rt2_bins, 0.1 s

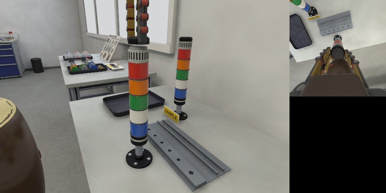R 416 -266 392, -1 1 -100, -56 -83 0, 52. Camera 93 -549 405, 71 58 -39, 63 -77 1

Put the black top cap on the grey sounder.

0 128 128 124 128 128 128 173
